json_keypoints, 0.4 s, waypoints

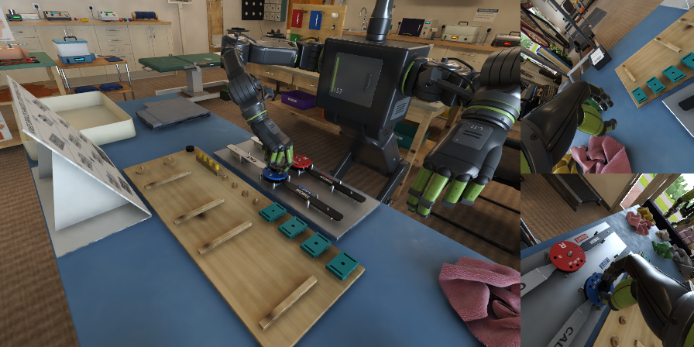R 456 27 62, -1 -1 -100, -27 96 -1, 19, tips 15 30 124, 24 65 125, 6 63 125, -10 43 56, -22 42 51. L 479 391 181, 0 1 -100, -100 -1 0, 24, tips 15 -27 125, 24 -67 125, 6 -67 125, -10 -40 66, -21 -39 60. Base. Camera 906 456 440, -57 -62 -55, -76 65 4
{"right": {"points": [456.2, 28.5, 182.1, 460.8, 8.7, 62.3, 450.2, 46.3, 62.0], "thumb": [14.6, 29.8, 123.9], "index": [23.8, 64.6, 125.0], "middle": [6.1, 63.0, 124.6], "ring": [-10.0, 43.1, 55.8], "little": [-21.7, 41.5, 50.9]}, "left": {"points": [479.0, 390.4, 300.7, 456.8, 391.2, 180.7, 501.0, 391.5, 180.7], "thumb": [14.9, -27.4, 124.7], "index": [23.6, -66.6, 125.4], "middle": [6.0, -66.5, 125.4], "ring": [-9.8, -40.2, 66.1], "little": [-21.2, -39.1, 59.7]}, "base": [0.0, 0.0, 0.000]}

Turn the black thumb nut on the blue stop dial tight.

{"right": {"points": [454.3, 28.9, 183.5, 461.9, 4.2, 63.7, 447.1, 51.5, 63.2], "thumb": [14.2, 24.3, 124.1], "index": [24.0, 69.4, 124.9], "middle": [6.1, 67.9, 124.6], "ring": [-10.4, 42.7, 55.7], "little": [-21.3, 41.3, 51.1]}, "left": {"points": [479.0, 391.0, 300.6, 456.6, 391.8, 180.7, 500.9, 392.1, 180.6], "thumb": [15.1, -26.7, 124.4], "index": [23.8, -66.5, 124.6], "middle": [6.0, -66.9, 124.9], "ring": [-9.9, -39.5, 66.0], "little": [-20.6, -39.1, 59.3]}}
